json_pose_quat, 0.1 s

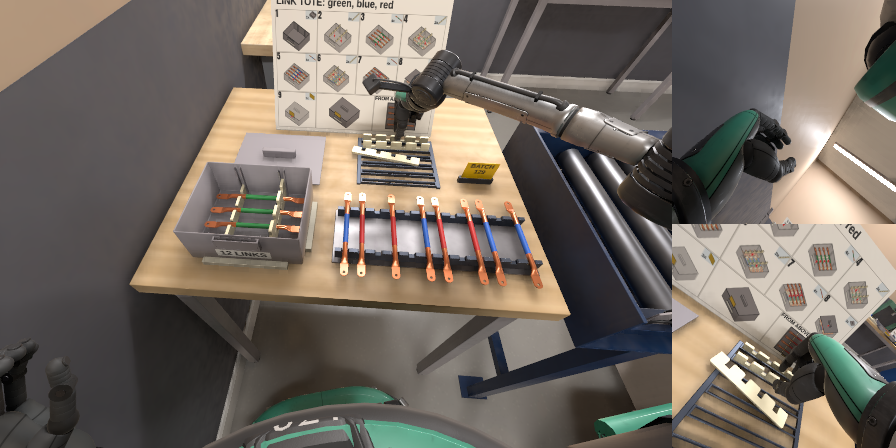R 664 -262 62, 7 0 -100, 98 -20 7, 5, tips 15 32 124, 15 61 126, 7 43 74, -10 40 66, -22 39 59. L 205 245 193, 65 -45 61, -16 -87 -46, 21, tips 15 -29 124, 21 -64 126, 4 -65 125, -12 -65 122, -28 -67 110. Base. Head -10 49. Camera 114 -13 481, 58 -11 -81, -17 -99 1
{"right": {"position": [0.664, -0.262, 0.062], "rotation": [0.025, 0.776, 0.630, 0.028], "gripper": 0.005, "thumb": [0.015, 0.032, 0.124], "index": [0.015, 0.061, 0.126], "middle": [0.007, 0.043, 0.074], "ring": [-0.010, 0.040, 0.066], "little": [-0.022, 0.039, 0.059]}, "left": {"position": [0.205, 0.245, 0.193], "rotation": [0.010, -0.359, 0.254, -0.898], "gripper": 0.021, "thumb": [0.015, -0.029, 0.124], "index": [0.021, -0.064, 0.126], "middle": [0.004, -0.065, 0.125], "ring": [-0.012, -0.065, 0.122], "little": [-0.028, -0.067, 0.110]}, "base": [0.000, 0.000, 0.000], "head": [-0.168, 0.850]}

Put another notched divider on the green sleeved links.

{"right": {"position": [0.669, -0.269, 0.048], "rotation": [0.030, 0.782, 0.621, 0.030], "thumb": [0.015, 0.032, 0.125], "index": [0.016, 0.061, 0.126], "little": [-0.021, 0.039, 0.059]}}
